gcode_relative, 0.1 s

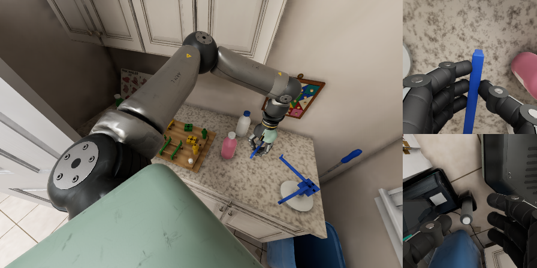R 59 -327 558, -1 0 -100, 0 100 0, 40, tips 0 -30 145, 23 28 146, 0 28 146, -23 28 146. L 557 125 1142, -8 -6 -100, -7 100 -6, 6, tips 0 17 144, 23 -6 146, 0 -7 146, -23 -7 146. Base. Head 45 48. Camera 107 54 1665, 48 47 -74, 70 -71 0

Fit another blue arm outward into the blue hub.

T1 G91 G1 X0.3 Y0.3 Z0.1 A0.0 B0.0 C0.0 S40.1
T2 G91 G1 X0.4 Y0.4 Z-0.2 A0.0 B0.0 C0.0 S0.0
M100 (base) 7.3 4.2 -2.7
